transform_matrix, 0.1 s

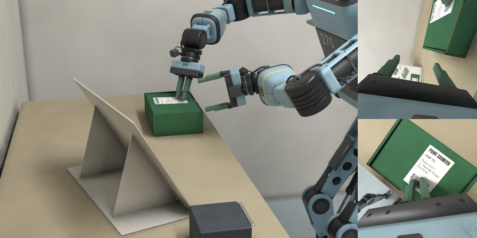R 574 -191 90, 29 33 -90, 76 -65 1, 13. L 528 -8 146, 95 -22 -24, -24 1 -97, 88. Base. Camera 897 1684 671, -16 -93 -33, -99 17 -1
right matrix: 0.575 0.764 0.294 0.574 0.689 -0.645 0.330 -0.191 0.442 0.013 -0.897 0.090; gripper: 0.013
left matrix: -0.219 -0.239 0.946 0.528 -0.975 0.013 -0.222 -0.008 0.041 -0.971 -0.236 0.146; gripper: 0.088
base: 0.000 0.000 0.000

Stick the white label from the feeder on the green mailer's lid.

right matrix: 0.577 0.764 0.288 0.572 0.689 -0.645 0.330 -0.192 0.438 0.008 -0.899 0.106
left matrix: -0.219 -0.239 0.946 0.529 -0.975 0.013 -0.222 -0.008 0.041 -0.971 -0.236 0.146
